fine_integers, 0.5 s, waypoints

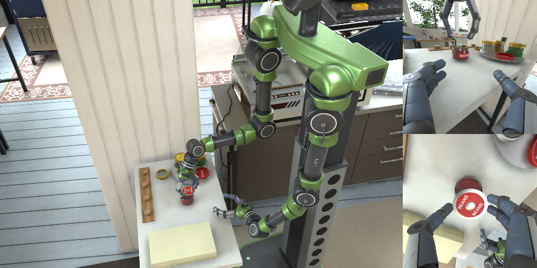R 468 -183 959, -1 -1 -100, -91 -42 1, 61, tips 0 -40 146, 12 39 147, -12 39 147. L 331 -93 898, 68 -74 -1, -74 -68 -2, 88, tips 0 53 145, 12 -52 147, -12 -52 147. Base. Camera 764 1060 2336, -23 -74 -63, -94 33 -5
46787,-18255,95882,26364,-16848,-46,6122,0,-3953,14574,1152,3876,14657,-1151,3882,14679,33147,-9272,89811,17392,-7817,17354,8815,0,5332,14532,1152,-5171,14688,-1151,-5214,14712,0,0,0

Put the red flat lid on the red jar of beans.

47449,-19264,93016,26436,-16725,-119,5846,0,-3927,14565,1152,3804,14650,-1151,3811,14673,33167,-9283,89835,17405,-7739,17386,8835,0,5325,14538,1151,-5191,14722,-1152,-5286,14742,2,-9,0
